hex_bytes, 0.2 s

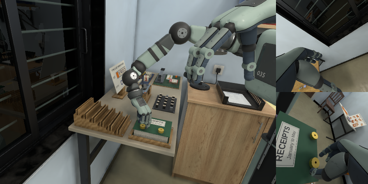R 56 421 628, 0 100 -1, 61 0 -79, 21, tips 12 16 104, 13 63 106, 5 37 62, -9 34 55. L 132 70 253, 0 100 0, 99 0 15, 81, tips 13 10 103, 18 -89 104, 3 -89 105, -11 -90 102. Base. Camera 1315, 3 40 92, 100 -8 0

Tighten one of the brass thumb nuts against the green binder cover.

7F58048498038048FBBAF800800800800800800800800800800800800800800800800800800000800800800800800800800800800800800800800800800
